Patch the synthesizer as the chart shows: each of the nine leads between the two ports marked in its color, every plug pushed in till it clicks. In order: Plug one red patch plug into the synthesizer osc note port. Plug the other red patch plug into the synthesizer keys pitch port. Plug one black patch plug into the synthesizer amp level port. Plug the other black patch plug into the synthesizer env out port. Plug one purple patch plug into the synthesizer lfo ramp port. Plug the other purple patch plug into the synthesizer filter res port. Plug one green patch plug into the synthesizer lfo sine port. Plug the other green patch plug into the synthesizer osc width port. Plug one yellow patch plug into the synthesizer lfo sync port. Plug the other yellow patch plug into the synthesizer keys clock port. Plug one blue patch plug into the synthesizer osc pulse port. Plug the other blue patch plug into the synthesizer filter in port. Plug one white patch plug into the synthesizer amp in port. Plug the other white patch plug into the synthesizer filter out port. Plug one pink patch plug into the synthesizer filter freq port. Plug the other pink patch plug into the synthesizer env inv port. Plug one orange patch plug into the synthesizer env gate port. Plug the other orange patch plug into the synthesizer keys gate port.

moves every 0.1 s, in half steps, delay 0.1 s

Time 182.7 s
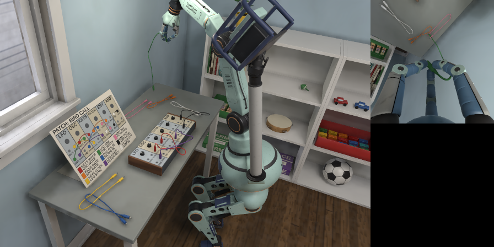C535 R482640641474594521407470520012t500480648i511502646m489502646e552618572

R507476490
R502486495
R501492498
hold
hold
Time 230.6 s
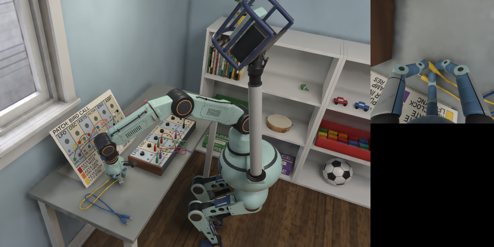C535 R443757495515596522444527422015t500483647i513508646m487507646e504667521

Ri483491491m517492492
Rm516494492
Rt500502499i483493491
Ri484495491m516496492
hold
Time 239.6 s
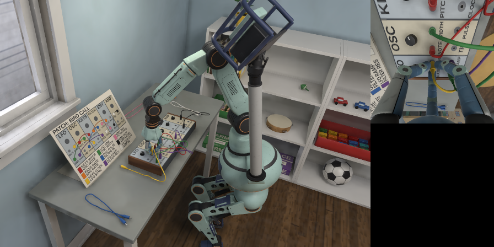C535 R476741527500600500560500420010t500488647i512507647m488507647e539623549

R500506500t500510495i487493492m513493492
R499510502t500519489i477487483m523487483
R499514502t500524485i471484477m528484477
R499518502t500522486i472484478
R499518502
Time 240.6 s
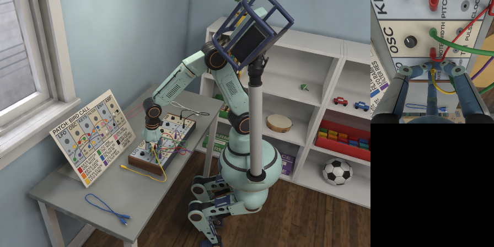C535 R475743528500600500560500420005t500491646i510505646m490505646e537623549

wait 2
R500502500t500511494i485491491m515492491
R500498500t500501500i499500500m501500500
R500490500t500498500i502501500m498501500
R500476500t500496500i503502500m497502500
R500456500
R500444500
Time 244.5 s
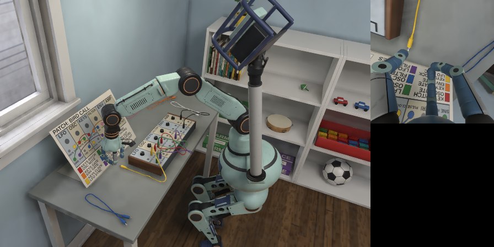C535 R434739501497600496448495415035t500435649i506501644m494501644e512648535

Rt500491499
Rt500492499
Rt500492499
Rt500492498
R500502500t500492497
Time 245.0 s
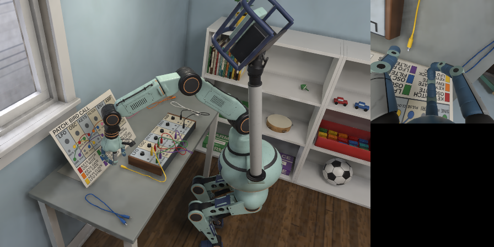C535 R434739501497600496448495415045t500421647i506501644m494501644e512648535

R500510500
R500520500
R500532500
R500544500t500499500
R500554500
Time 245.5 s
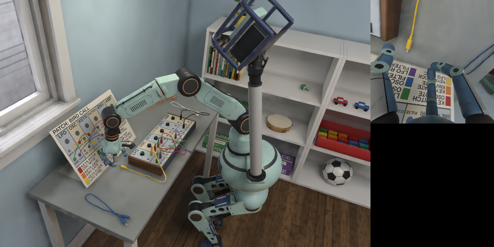C535 R434742501497600496448495415050t500413644i506501644m494501644e511649534

R502556501
R502548501
R500534500
R499522502
R499514502
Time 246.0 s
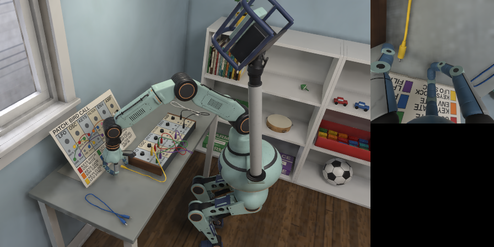C535 R434756501497600496448495415051t500412644i506501644m494501644e507654533

hold
R499502497
R497502492t500496498
R491502485t500496499
R484500476t500498500
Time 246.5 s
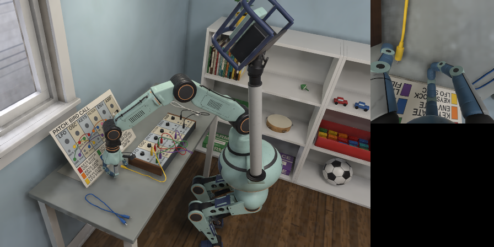C535 R434758501497600496448495415052t500411644i506501644m494501644e507655533

R480500467
R476500459t500505502
R475500456t500507502
R478500464t500502499
R485502474t500501498
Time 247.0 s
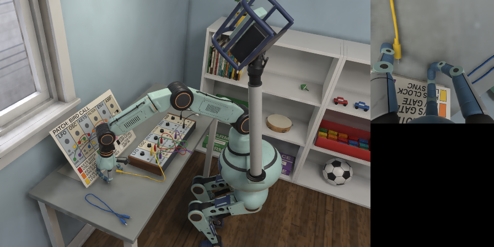C535 R429758493497600496448495415052t500411644i506501644m494501644e503664527

R490502483t500495496
R493498490t500496499
R498484499t500500502
R506466507t500503503
R512440518
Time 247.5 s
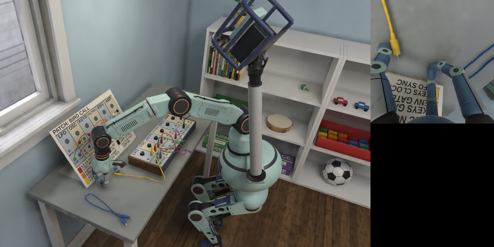C535 R426757488497600496448495415053t500409642i506501644m494501644e502668525

R516424529
R519422532
R519430530
R516442524
R512458518
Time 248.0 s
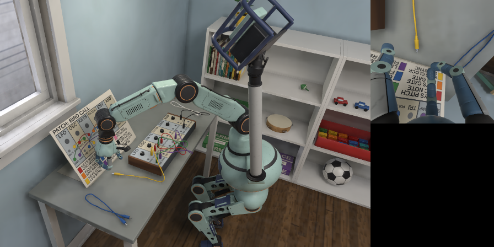C535 R430738495497600495448494415051t500412644i506501644m494501644e509653531

R507472514
R505482509
R502490505
R501494503
hold
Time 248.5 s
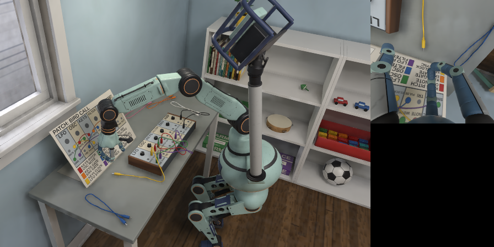C535 R432731498497600495448495415051t500412644i506501644m494501644e512648533

hold
Rt500508502i509507503m491507503
Rt500517505
Rt500537508
Rt500537506
Rt500537501
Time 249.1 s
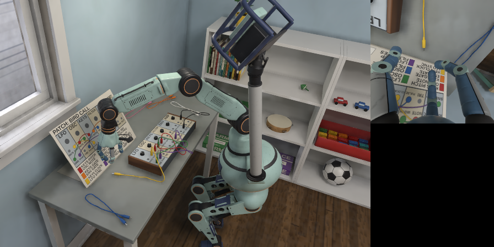C535 R432731498497600496448495415050t500431650i514507647m486507646e512648533

Rt500535495
Rt500526494
hold
hold
hold
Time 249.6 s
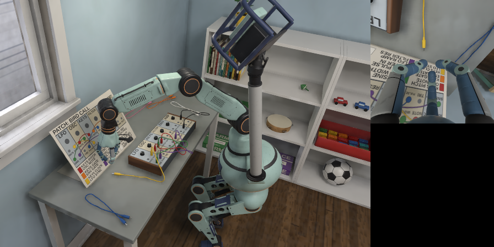C535 R432731498497600496448495415019t500481647i515508647m485508647e512648533

R500496500
R503478499500498500500t500501500
R504458500501492498500
R505444498505468498500
R508436497510442498500
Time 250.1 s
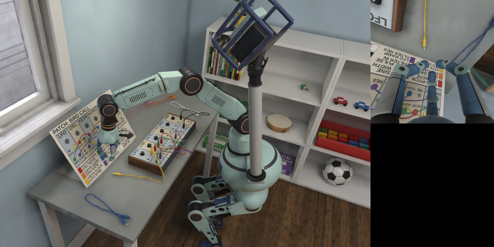C535 R432726498498600496450495414018t500483647i515508647m485508647e513647533

R513436495512422497500m501500500
R518448495514414497500
R520486494515410500500
R523522493516410503500
R517544496515412505500
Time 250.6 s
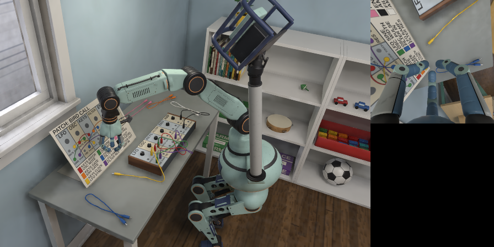C535 R437714497498600507527508404017t500483647i515508647m486508647e515645530

R510550498512412507500
R507556499510410511500
R504558500510412513500
R504558500508418512500
R504556500504430511500
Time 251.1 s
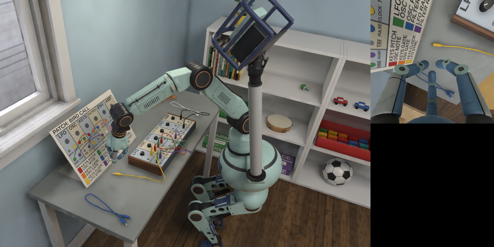C535 R439728497483598510584520450017t500483647i515508647m486508647e521639531

R504554502503448508500
R502550501502466505500
R500536500498484504500
R500526500
R502512501
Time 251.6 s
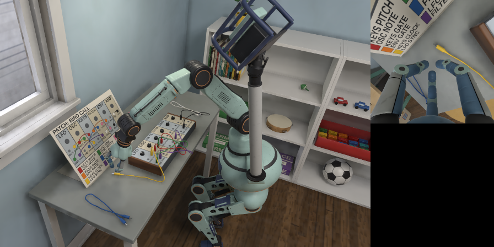C535 R439741496473596503596527490017t500483647i515508647m486508647e521638532

R500504500
hold
hold
R498514514
R498530530
R496544533
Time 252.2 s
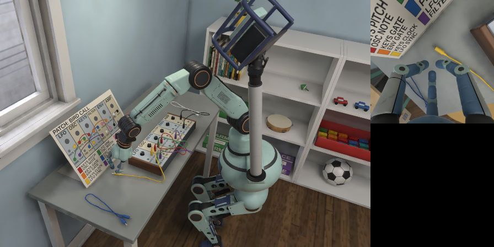C535 R439745499473596503596527490017t500483647i515508647m486508647e520639533

R495550531
R497544521
R500538509
R501526503
R500516500
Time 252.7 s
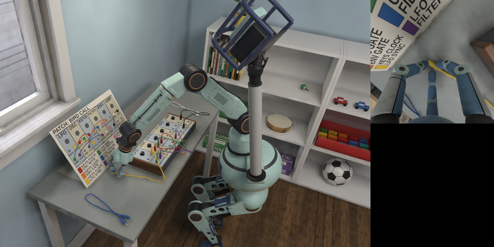C535 R438755504473596502596527490017t500483647i515508647m486508647e516642534

R500508500
hold
Rt500499500
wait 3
R500504500
hold
R498504499
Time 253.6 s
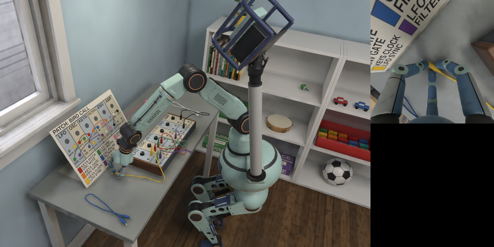C535 R438757504473596502596527490017t500483646i515508647m486508647e516643534

R496504500
R494506499
R494506499
hold
Ri500501500
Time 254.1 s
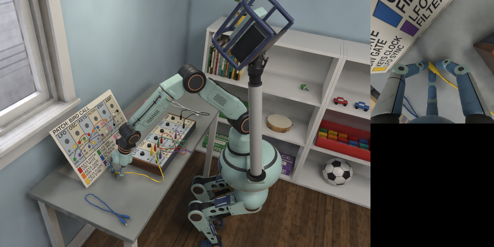C535 R437758504473596503596527490017t500483646i515508647m486508647e515644533

Rt500499501
hold
R500504500m499501500
hold
hold
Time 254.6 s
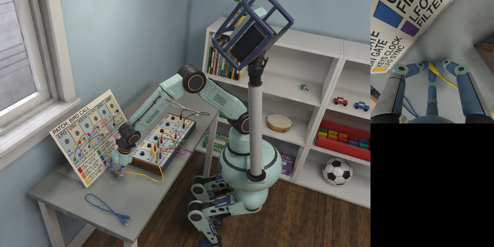C535 R437758504473596503596527490017t500483646i514508647m486508647e515644533

Rt500499501
Ri488493496m513493496
Ri485491494m514492495
Ri486491494m514492494
Ri483491491m517491491
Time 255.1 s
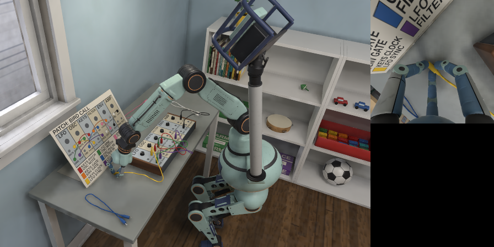C535 R437758504473596503596527490013t500483647i511506646m488506647e515644533

Ri483493491
Rt500502500m516494491
hold
Rm516496492
Ri484496491
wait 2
R505484504
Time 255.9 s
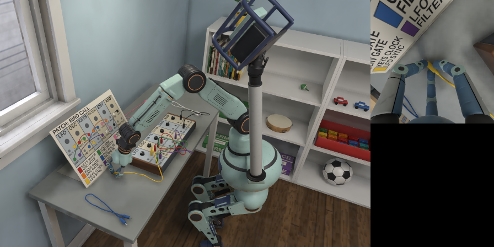C535 R437758504473596502596528490012t500481648i511503647m489504647e515644533

R510460507500502496500
R515430511500508491500
R520412515498514484500
R522394520496522474500
R527384523493528466500
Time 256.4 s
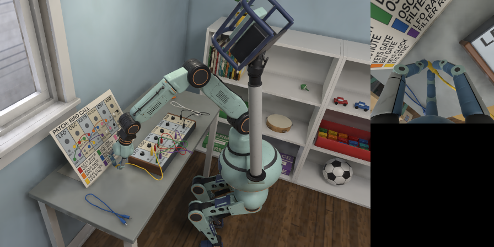C535 R440747506477597503596523486012t500481648i511503646m488503647e521638537

R535382529490530463500
R547390538486534461500
R563416551485536460500
R579440565482538457500
R591468572477536457500
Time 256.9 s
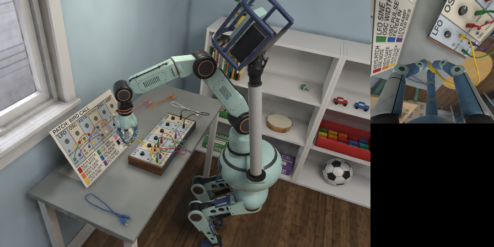C535 R453716516510599494589488456012t500481648i511503646m488503647e527631545

R597488577474538460500
R598498580474536465500
R598506580473534466500
R596524575473532471500
R591546571474530475500
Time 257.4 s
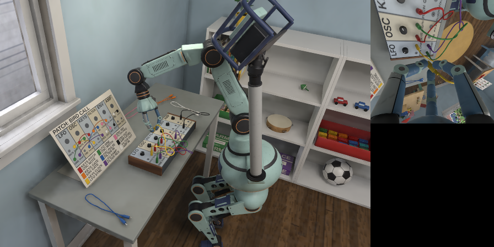C535 R480712535535586463560449438012t500481648i511503646m488503647e537623557

R568568554478524481500
R544582534482518486500
R522576519491510492500
R511562509
R505542502501500498500
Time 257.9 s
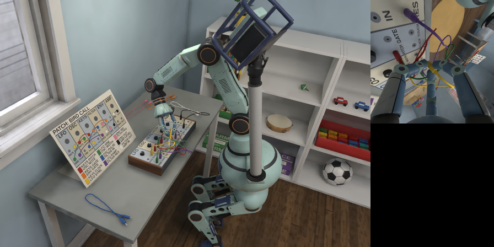C535 R496727546537571440538430440012t500481648i511503646m488503647e534626565

R504528502
R501514503
R500506500
hold
hold
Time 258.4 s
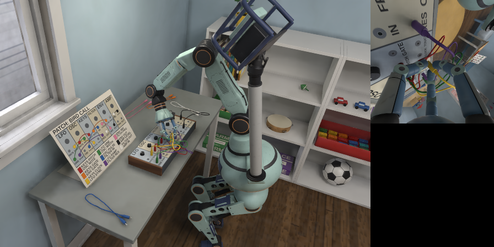C535 R497736547537571440537429440012t500481648i511503646m488503647e530628567

hold
hold
hold
hold
R499508502
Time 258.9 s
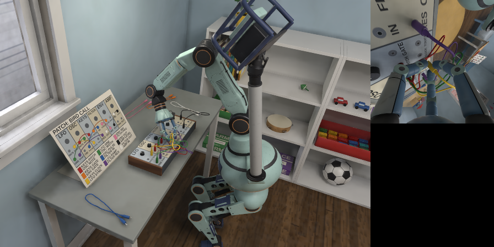C535 R497736547537571440537429440012t500481648i511503646m488503647e530628567

R497516503
R497516501
R500512500
R500510500
R500508500
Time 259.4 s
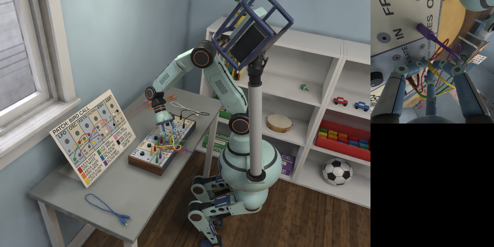C535 R497739547537571440537429440012t500481648i511503646m488503647e528630567

R500506500
R500504500
hold
hold
R500502500
hold
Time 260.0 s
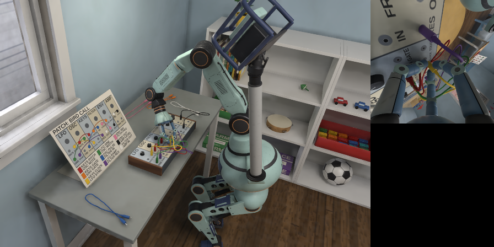C535 R497740547537571440537429440012t500481648i511503646m488503647e528631567

hold
R500504500
hold
R498506499
R497508501
R499508502
R500508500
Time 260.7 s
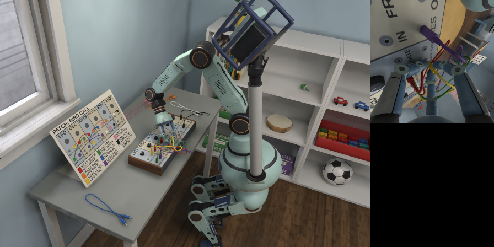C535 R496741547537571440537429440011t500482648i511504646m489504647e527631568

hold
hold
R500504500
hold
hold
R501502498508500506500t500501500i492498496m508497496
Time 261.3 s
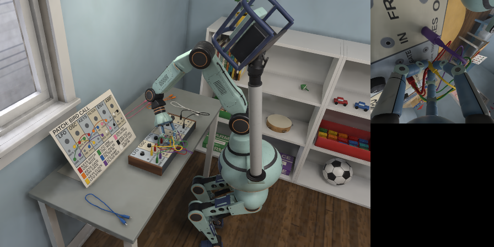C535 R496741547537571440537429440011t500482648i511504646m489504647e527631568

R501500498517500512500t500499500i499500500m500499500
R502496495532500521500t500497500i502501500m498501500
R503494493546500529500t500495500i503502500m497502500
R506492492555500533500i506504500m494505500
R506492492558500536500t500499500i505505500m495505500
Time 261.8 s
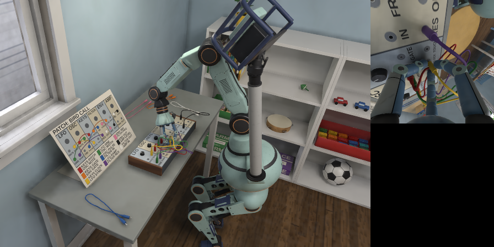C535 R496741547529584454544446429015t500480648i513505647m487504647e538623562

R503492493551500533500t500501499m497504500
R501494492541500527500t500502499i501502500
R501496494525500518500m500502500
R500498496513500510500t500501499
Rt500501499
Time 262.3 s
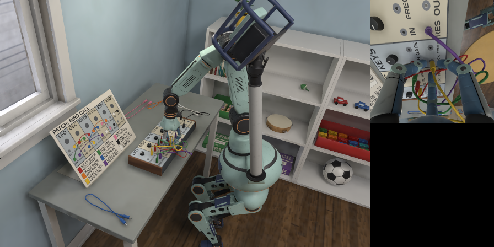C535 R497740546502600497553497415024t500479647i518510647m482510647e556615556

hold
Rt500501500m500501499
hold
Rt500504500i495498500m504498500
R502502501t500504500m503498500
Rt500504500i495498500m503498500
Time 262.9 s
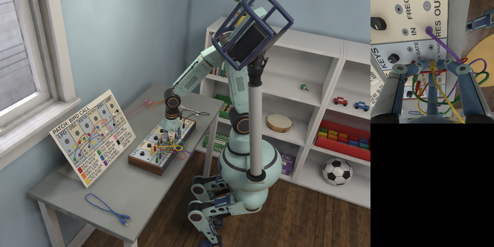C535 R497740546500600500553500415020t500482646i516509647m484510646e556615556

Rt500504500i495497500m504497500
Rt500504500i495497500
Rt500504500i497498500m504497500
Rt500501500i500500499m505497500
Rt500499500m505497500
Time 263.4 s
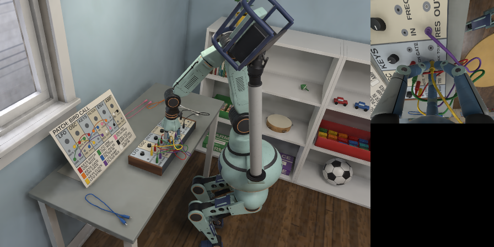C535 R497740547500600500553500415011t500487647i511506648m488507647e556615556

R500502500m505497499
R499506502t500506498i492495497m506496496
R499510502t500515493i482490490m516491489
R499514502t500518490i478487485m520489485
R499516502t500519489i476486483m522488484
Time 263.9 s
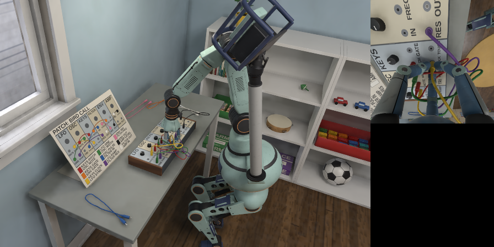C535 R497741547500600500553500415006t500488646i510507646m492504646e556615556

R499518502t500520488i474484481m524486482
R501520503t500522487i473483479m526485479
R502518501
hold
R501506503
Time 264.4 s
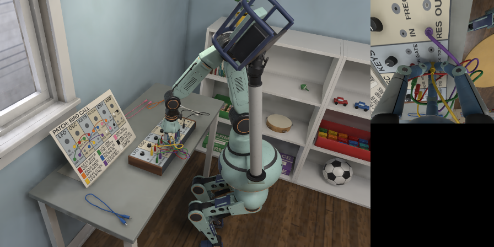C535 R497743547500600500553500415005t500489646i509507646m492504645e554616556

R499504502
R499502502
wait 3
Rt500519488i475484481m523487481
R501498503t500510494i486490490m512493491
R501488503t500498500i500498499m498501499
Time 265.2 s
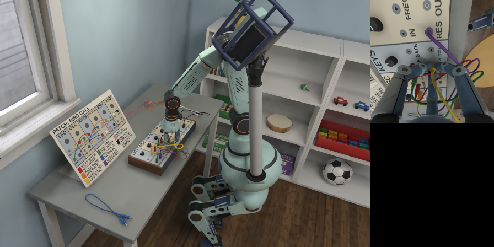C535 R497743547500600500553500415005t500489646i509508646m492504645e554616556

R500474500t500494501i506501501m494504501
R500452500t500494501i506501501m494504501
R500440500t500495501i505501501m494504502
R498444495t500498500i502500500m497502501
R493448486500504500500m499500500
